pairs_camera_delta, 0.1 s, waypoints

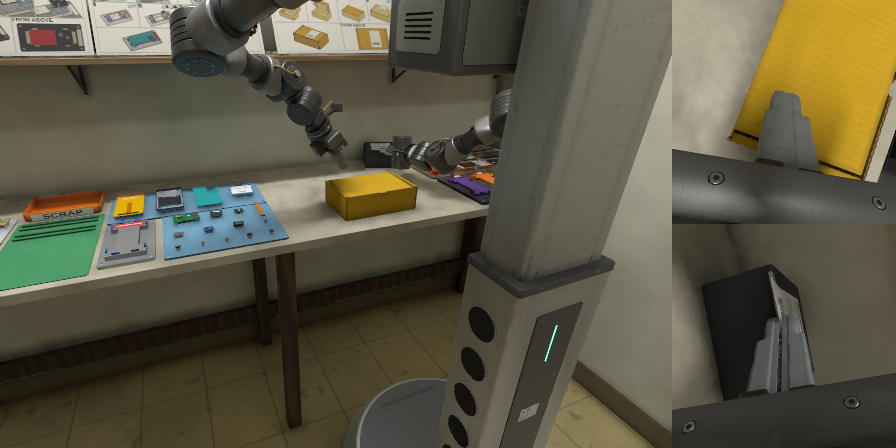R 174 -270 1431, -53 -25 81, 1 -96 -29, 0. L 20 -169 1116, 47 60 65, 56 37 -74, 0. Base. Camera 463, 1 -90 -44

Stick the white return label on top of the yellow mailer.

R: position x=+1 y=-3 z=-4 rotation rx=-1.2 ry=+0.2 rz=-0.4 grip=-1 | L: position x=+0 y=+0 z=+1 grip=+1 | base forward=+0 left=+0 turn_left=+0.0
